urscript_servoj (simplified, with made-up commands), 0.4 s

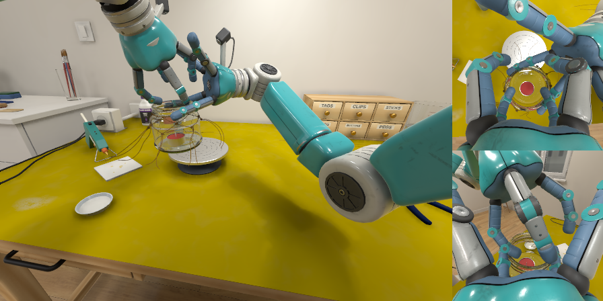R joints 31 14 16 88 98 -89 71, 509 -180 246, 15 99 2, 74 -10 -67, 126, tips 0 -105 99, 103 0 101, 0 72 124, -64 0 128. L joints 76 -6 -38 67 -142 77 -26, 526 -193 239, 41 -51 -76, -18 -86 48, 68, tips 0 42 123, 41 0 123, 0 -40 123, -41 0 123. Torso joints 409. Camera 152 -53 283, 74 -52 -43, -58 -81 0
right: servoj([0.5404, 0.2470, 0.2816, 1.5445, 1.7151, -1.5596, 1.2395])
right: rq_move(0)
right: set_thumb([0.000, -0.105, 0.099])
right: set_index([0.103, 0.000, 0.101])
right: set_middle([0.000, 0.072, 0.124])
right: set_ring([-0.064, 0.000, 0.128])
left: servoj([1.3253, -0.1070, -0.6639, 1.1692, -2.4718, 1.3352, -0.4528])
left: rq_move(117)
left: set_thumb([0.000, 0.042, 0.123])
left: set_index([0.041, 0.000, 0.123])
left: set_middle([0.000, -0.040, 0.123])
left: set_ring([-0.041, 0.000, 0.123])
set_torso([0.409])

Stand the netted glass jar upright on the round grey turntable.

right: servoj([0.5500, 0.2555, 0.2859, 1.5245, 1.7205, -1.5649, 1.2312])
right: set_thumb([0.000, -0.104, 0.099])
right: set_middle([0.000, 0.053, 0.129])
right: set_ring([-0.055, 0.001, 0.130])
left: servoj([1.3269, -0.1025, -0.6617, 1.1804, -2.4691, 1.3447, -0.4493])
left: rq_move(115)
left: set_middle([0.000, -0.041, 0.123])
